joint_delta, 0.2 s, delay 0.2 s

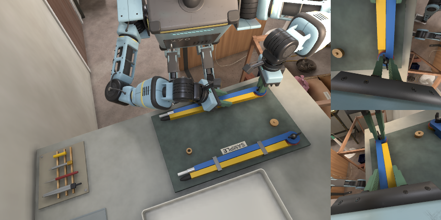R joints 104 17 -59 101 -86 69 -28, 481 95 34, -15 78 -61, 98 19 0, 38. L joints 144 54 -90 121 -75 95 -24, 453 230 49, 1 -1 -100, -100 2 -1, 16. Torso joints 220. Base. Camera 929 -73 727, -52 -8 -85, 4 99 -12

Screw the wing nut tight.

R500500499499501503497495 L486498517497496510347484 B500500500
